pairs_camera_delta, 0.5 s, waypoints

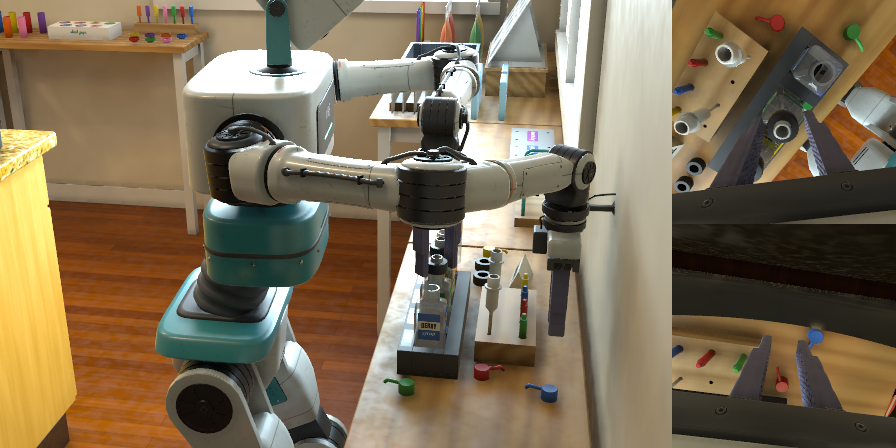R 349 155 1462, 2 92 38, -20 38 -90, 32. L 170 68 1565, 1 92 39, -84 22 -50, 51. Base. Camera 815, -2 -92 -38

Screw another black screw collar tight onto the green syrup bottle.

R: position x=+0 y=+0 z=+0 | L: position x=+1 y=-1 z=+0 rotation rx=-1.2 ry=-62.7 rz=-26.0 | base forward=+0 left=+0 turn_left=+0.0
